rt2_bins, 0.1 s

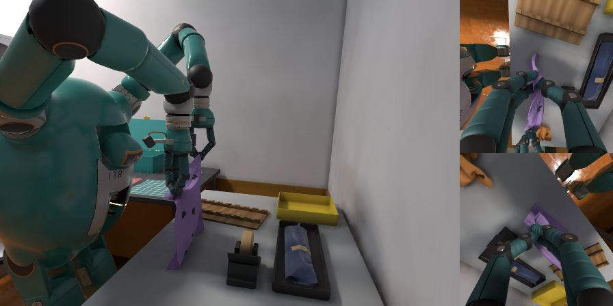R 351 -112 209, 0 0 -100, -71 71 0, 0, tips 0 -4 145, 12 -1 144, -12 7 147. L 354 89 257, 1 8 -100, 100 -1 1, 0, tips 0 5 145, 12 -5 147, -12 -2 147. Base. Camera 580 -788 420, -15 98 -17, 99 16 5

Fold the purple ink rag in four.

0 125 129 130 128 128 128 255 128 128 128 128 128 128 128 128 128 123 129 131 128 128 128 255 128 128 128 128 128 128 128 128 128 128 128 128
